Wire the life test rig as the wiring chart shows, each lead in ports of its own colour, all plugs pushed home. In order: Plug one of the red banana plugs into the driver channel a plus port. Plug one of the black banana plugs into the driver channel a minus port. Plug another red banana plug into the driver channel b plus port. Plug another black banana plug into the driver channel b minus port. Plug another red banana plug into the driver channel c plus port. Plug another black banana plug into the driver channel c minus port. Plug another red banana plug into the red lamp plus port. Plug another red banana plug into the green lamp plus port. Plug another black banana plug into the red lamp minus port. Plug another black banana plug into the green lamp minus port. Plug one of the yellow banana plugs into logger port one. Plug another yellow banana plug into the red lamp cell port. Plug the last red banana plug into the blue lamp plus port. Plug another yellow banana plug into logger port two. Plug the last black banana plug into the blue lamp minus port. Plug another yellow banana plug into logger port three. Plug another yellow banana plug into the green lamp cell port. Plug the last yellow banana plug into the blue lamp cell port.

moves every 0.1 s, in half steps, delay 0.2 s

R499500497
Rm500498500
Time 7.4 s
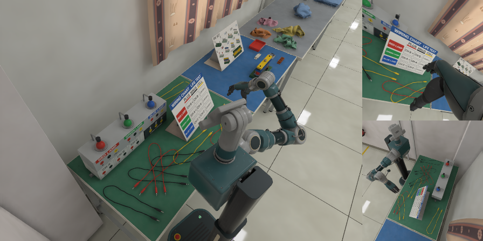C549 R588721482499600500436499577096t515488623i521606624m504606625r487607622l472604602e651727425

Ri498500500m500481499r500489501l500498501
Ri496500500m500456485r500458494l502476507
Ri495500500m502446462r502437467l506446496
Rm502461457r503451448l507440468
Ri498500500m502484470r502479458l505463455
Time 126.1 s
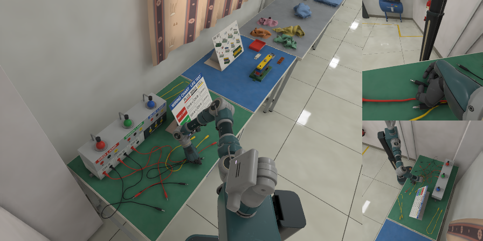C549 R543811438544589513528500404011t518529606i517565608m506544574r490540566l478539559e558704443

R501512498
hold
Rt499503500i500497500
R503504499t499505500i500495500
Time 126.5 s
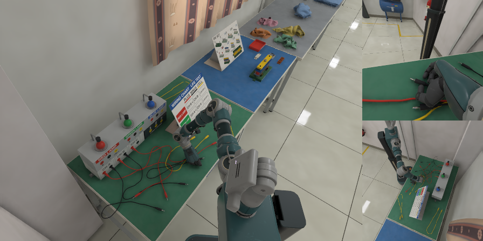C549 R543813438544589513528500404011t518529606i518565607m506544574r490540566l478539559e556705443

hold
Ri500496501
Ri500496501
Ri500496501
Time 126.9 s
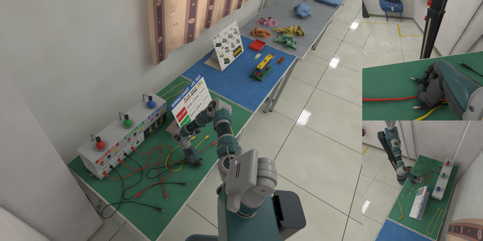C549 R543813438544589513528500404004t519533606i518560607m506544574r490540566l478539559e556705443

Rt499503500i500496500
Rt499500500i500495500
Rt500503499i501497499m500500499r500500499
Rt500507497i501493497m500500497r500500497l500500498
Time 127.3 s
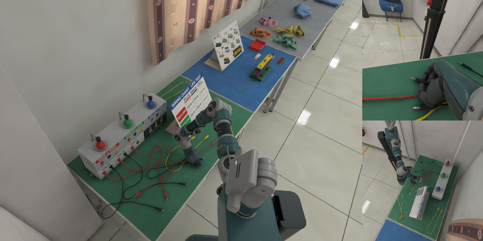C549 R543813438544589513528500404002t518534606i518557608m506544574r490540566l478539559e556705443

Rt501512495i502490495l501500497
R501498498m500500497r500500497
R501492498m500500497r500500497l501501498
R501484498m500500497r500500497l501501498
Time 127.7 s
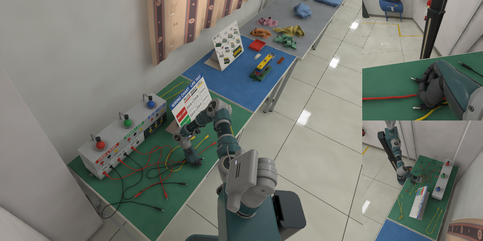C549 R543813438543589513528500404000t518535606i519556608m506544570r490540562l479539556e556705443

R501474498t500508496i501493496m500500497r500500497l500500498
R499468497t500505498i501495498m500500497r500500497l500500498
R497468497m500500497l500500498
R499480497m500500497r500501498l500501498
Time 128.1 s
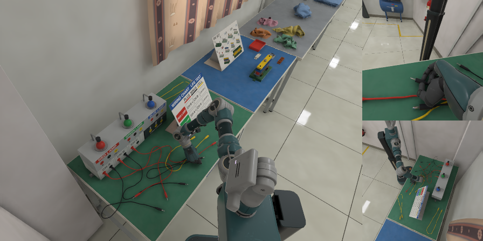C549 R543808438544589513528500404000t518535606i519556608m506544567r490540559l479540554e560704443

R501492496m500500497l500501498
hold
Rm500501499r499501499l500501499
hold
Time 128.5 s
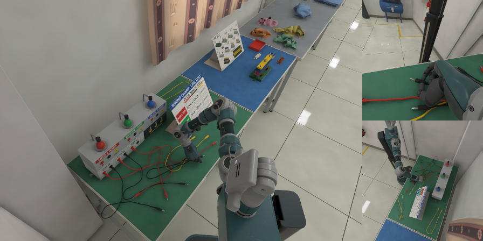C549 R542806438544589513528500404000t518535606i520556608m506544563r490541557l478541551e562703443

hold
R496492499501492504500r500502499
R487486500502482507500
R477482501503474511500
R468482502501468515500
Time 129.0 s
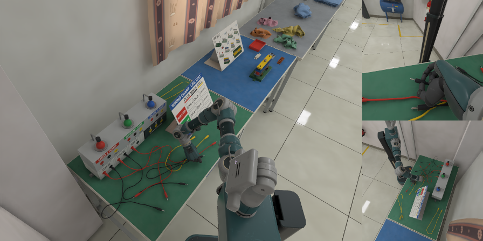C549 R541805438541590514532501405001t518535606i520556608m506545563r490543556l478542551e563703443

R459484503501464517500
R456484505501464515500
R454484504501464515500
R453486504500462513500
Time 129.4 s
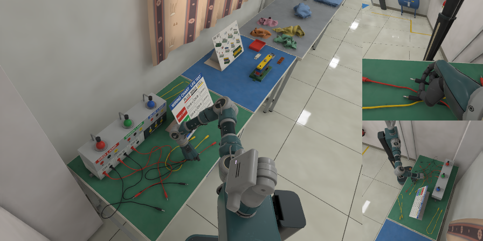C549 R534802440528593523552506415001t518535606i520556608m506545563r490543556l478542551e563702443

R451486503500462513500
R448486504500462513500
R450484505501464511500
R448484504501462511500
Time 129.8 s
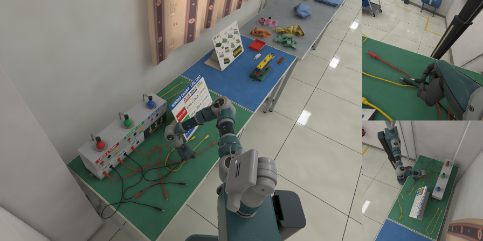C549 R521799441510595529574512434001t518535606i520556608m506545563r490543556l478542551e560703443

R446484504501462511500
R446486505503462509500
R446486505503462509500
R446486504503462509500
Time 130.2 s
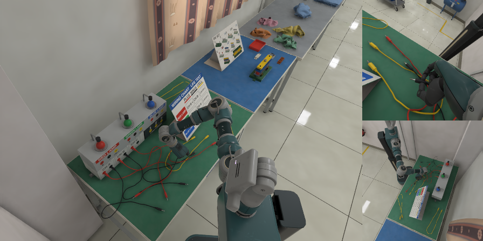C549 R509796443495595530588518456001t518535606i520556608m506545563r490543556l478542551e555703443

R446486504505462510500
R446488504505462510500
R446490505505462510500
R444490505505462512500
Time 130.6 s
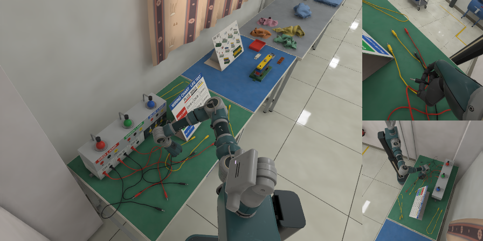C549 R499794444483594529595524479001t518535606i520556608m506545563r490543556l478542551e550703443

R446492505506464513500
R448494504506464513500
R448496504506464515500
R450498505506464515500
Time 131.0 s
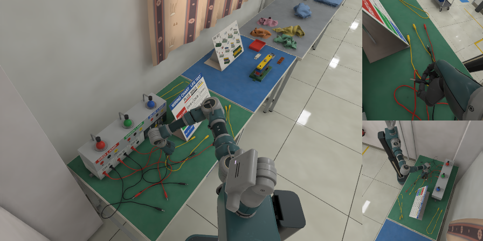C549 R486792446468591526595532506001t518535606i520556608m506545563r490543556l478542551e547704443

R450504505503464516500
R451508507503464516500i500494497
R453512508501464517500t500506497
R456518511499464516500t501507497i501493496
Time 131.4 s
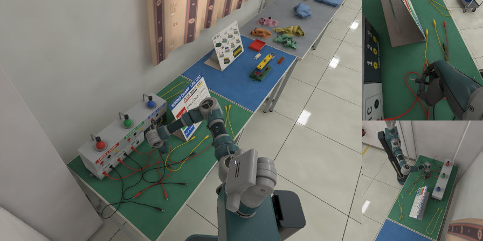C549 R475793447453587518586540530001t518535606i520556608m506545563r490543556l478542551e545704442

R458524514497464516500t501508496i502492495
R457530516497464516500t501509496i502491495
R462532519496470513500t501510495i501490494
R466530521494476511500t501512494i501489493
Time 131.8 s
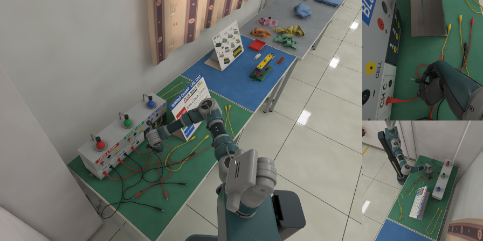C549 R463798450440580501568551553000t518535606i520556608m506545563r490543556l478542551e544705442

R473526519494482506500
R478518516497488503500i502489494
R489508509499494502500
R497502501t501508496i502492496
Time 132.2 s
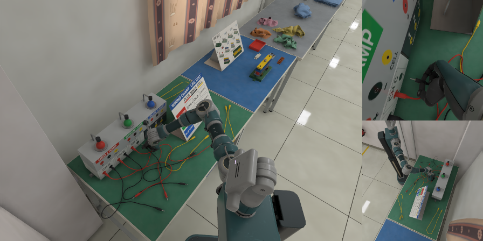C549 R457803453437577490558556559000t517535606i519556608m506545563r490543556l478542551e541707441

Rt501505498i501495498m500500499
hold
Ri500494497
R498498499e488494498
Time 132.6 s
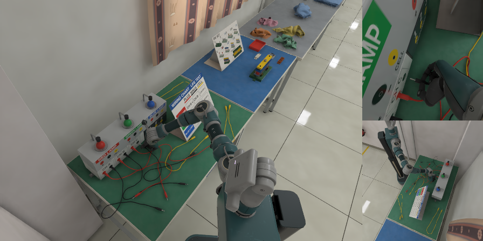C549 R456804454437576489557556560001t518535607i519556609m506545562r490543556l478542551e541707441

R492496504e486496498
R489494507500500500500
R492498506
R492496504
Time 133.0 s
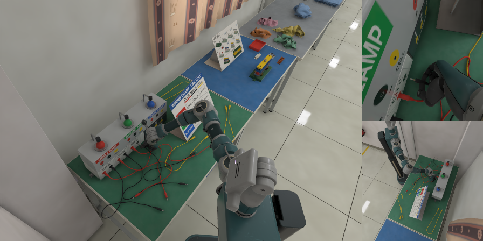C549 R455804455436576489557556560001t518535607i518556609m506545562r490543556l478542551e539707441

R495498503
R495498503
R495498503
R495498503
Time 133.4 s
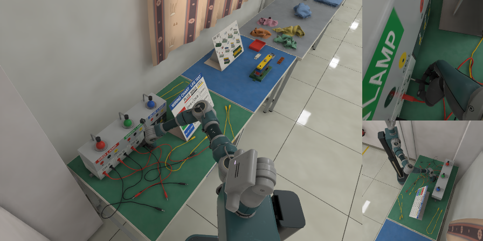C549 R453804456437577488557556560001t518535607i518556609m506545562r490543556l478542551e537707441

R497498503
R497498501
hold
hold
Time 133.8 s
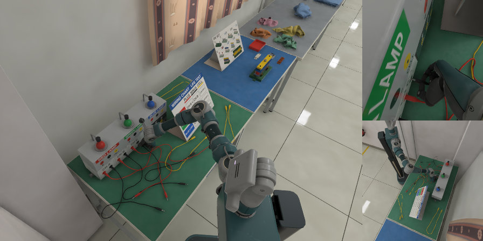C549 R452804457437577489557556560001t517535607i518556609m506545562r490543556l478542551e536707440

R495498503t501507497i502493496m500500501
R489498507t501510495i502490494
R487496508t502513493i503487492
R485496506t503515492i503486491
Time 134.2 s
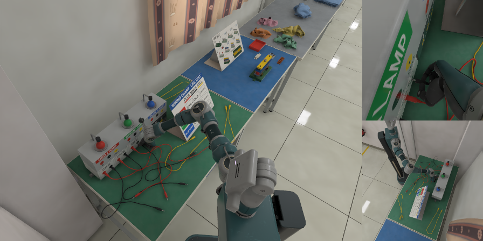C549 R451804458437577489557556560000t517535606i518556608m506545563r490543556l478542551e536708440

R488496505t504517490i504484489
R487494506t504519489i504482488
R485494508t505521487i505480486
R482494509i505479485
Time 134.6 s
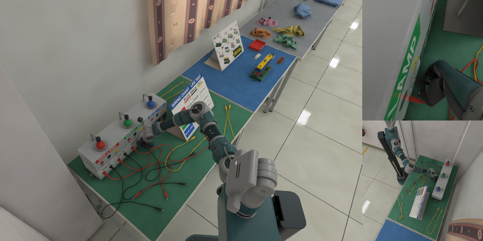C549 R450804459437577489557556560000t516536606i518556608m506545563r490543556l478542551e534708440

R483494507t506521487
hold
hold
R498496499t503511494i502488493
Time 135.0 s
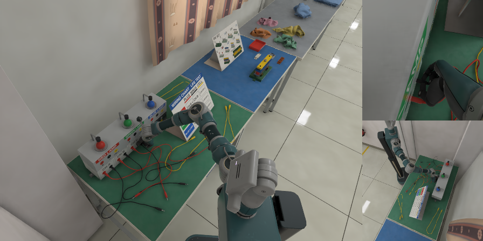C549 R449804459437577489557556560000t515536606i518556608m506545563r490543556l478542551e533708439

R503498497t500500499i500499500
R503498497t499499500i498500500
R503494497500498500500t499500500i496500499
R516478495500496500500i499500499
R528458492500492500500t500499500i499501499
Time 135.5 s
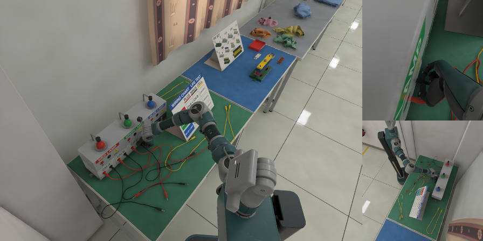C549 R449804460437577488557556560001t515535606i519558609m506545563r490543556l478542551e534708440

R536436480503480499500t500493501i498508498m500499502r500499502l500499501
R536428466506470500500t502494501m500499506r500497503l500498504
R527434456506464502500t502496500i499505500m500498507r500498507l501497504
R519448454505462504500m500499507l501499505
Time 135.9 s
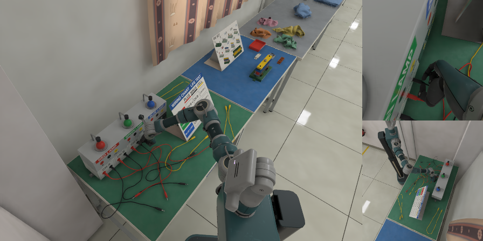C549 R454794457439577483551555566007t515531607i518563608m506544564r490542557l478541552e546704443

R511460453505462504500m500500505r500500503
R507466452504462506500t501500500r500500502l500500503
R505470451504462506500m500501502r500500502
R505474451503462505500r500500502l500500502
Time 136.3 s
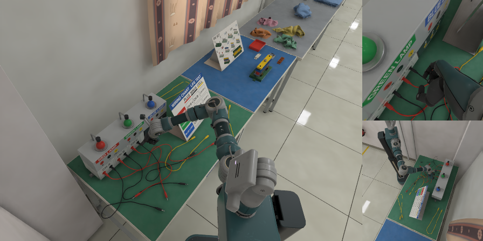C549 R458784447443577471531553579010t517529606i517566608m506543573r490541563l479539557e555702443

R503478451502462507500r500500502
R503482451502462507500
R504486449502462507500
R502486448502462507500
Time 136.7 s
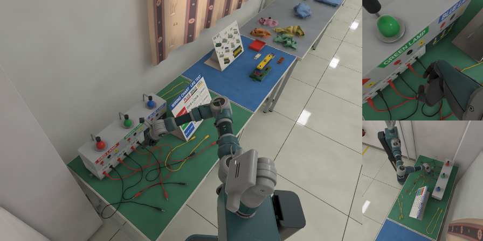C549 R459779436451575456503552585010t517529606i517566608m506544574r490541566l478539559e559702443

R502488448502462507500
R502490448502462507500
R501494446500462506500
R501496446500462506500
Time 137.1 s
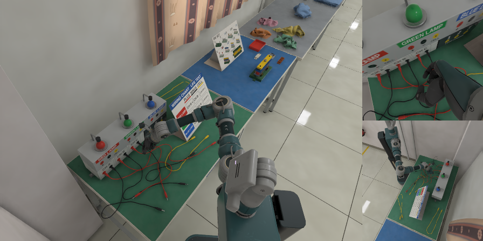C549 R459777425461574445477550583010t517529606i517566608m506544574r490541566l478539559e561701443

R501496444500462506500
R501498444502464507500
R501500444502464507500
R502500442502462507500
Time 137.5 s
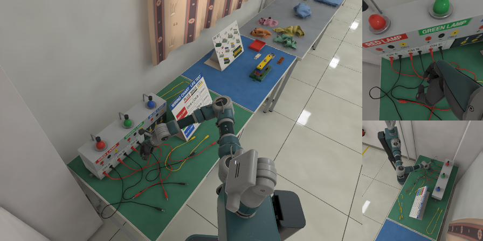C549 R459777414475573436453548574010t517529606i517566608m506544574r490541566l478539559e560702443

R500502441502462507500
R501504439502462507500
R503506440502464507500
R505506441504464508500
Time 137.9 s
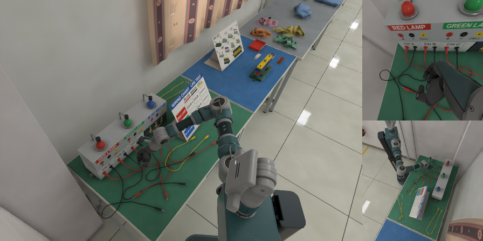C549 R459778402489573432433545559010t517529606i517566608m506544574r490541566l478539559e556702443

R503508438503462509500e468500500
R504508436503462509500e465498499
R504510436503464509500
R505514434505464510500
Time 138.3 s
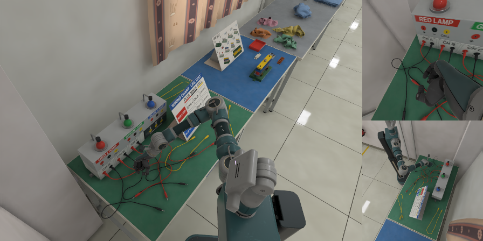C549 R460779391502574433419540542010t517529606i517566608m506544574r490541566l478539559e550703443

R505516434506464513500
R505516432506466513500
R507518433506466513500
R507520433506468515500
